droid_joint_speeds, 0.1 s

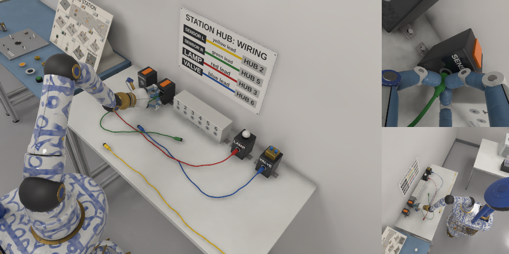R joints -39 47 -11 107 43 -41 48, 676 216 48, 92 -4 -40, 16 -87 46, 9, tips 0 -15 131, 7 4 131, -12 7 132. Torso joints 537. Base. Camera -17 -563 970, 53 43 -73, 68 -73 6

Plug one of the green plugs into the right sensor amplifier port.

[-0.01, 0.01, 0.00, 0.00, -0.01, -0.02, 0.00, 1.00, 0.000, 0.000, 0.000, 0.000, 0.000, 0.000, 0.000, 0.000, 0.000, 0.000, 0.000, 0.000, 0.00]
